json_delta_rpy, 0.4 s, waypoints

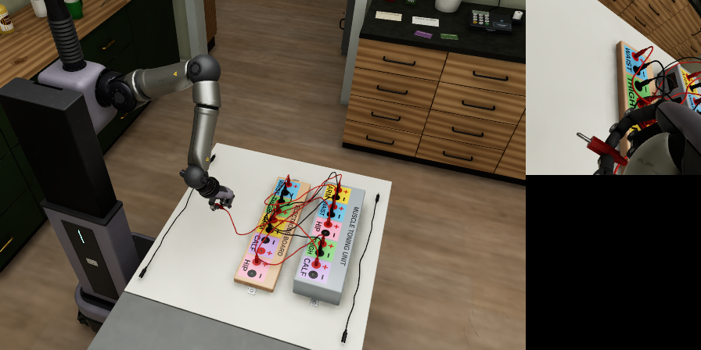R -27 -490 99, -13 6 -99, 79 -60 -14, 1, tips 15 28 90, 18 47 91, 5 38 53, -8 36 46. Base. Camera -892 -941 1185, 68 24 -69, 34 -94 1

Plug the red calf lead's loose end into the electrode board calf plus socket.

{"arm": {"position": {"x": -47.8, "y": -58.1, "z": 34.8}, "rotation": {"roll": -21.1, "pitch": 16.5, "yaw": -14.7}, "grip": 0.00, "thumb": {"thumb_x": 2.7, "thumb_y": 12.1, "thumb_z": -6.1}, "index": {"index_x": -0.6, "index_y": -10.6, "index_z": -6.7}, "middle": {"middle_x": 0.0, "middle_y": 0.0, "middle_z": -0.1}, "ring": {"ring_x": 0.0, "ring_y": 0.0, "ring_z": -0.1}}}
